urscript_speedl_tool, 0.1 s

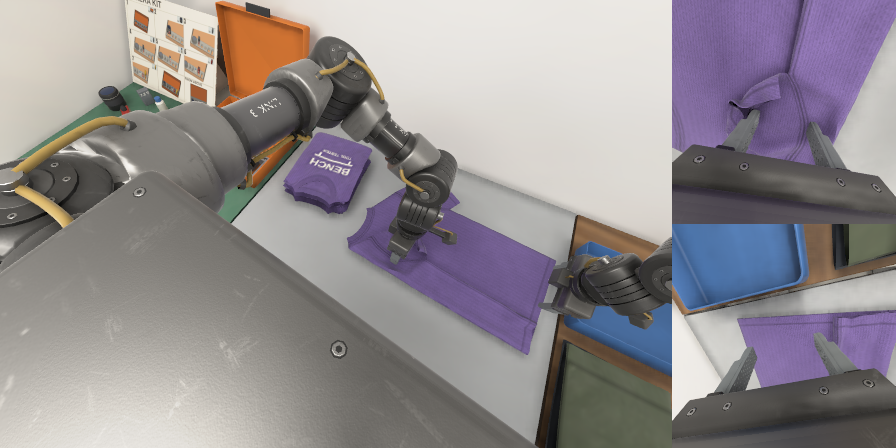R 479 631 216, 17 94 29, -46 34 -82, 80. L 172 692 343, 3 100 7, -58 7 -81, 66. Base. Camera 711, 0 86 52, 100 0 0

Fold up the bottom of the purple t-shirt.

speedl(in_tool([0.000, 0.000, 0.000, 0.00, 0.00, 0.00]), a=5) # right
rq_move(69) # right
speedl(in_tool([-0.005, -0.054, -0.003, 0.03, -0.03, 0.01]), a=5) # left
rq_move(9) # left
set_base([0.000, 0.000, 0.00])
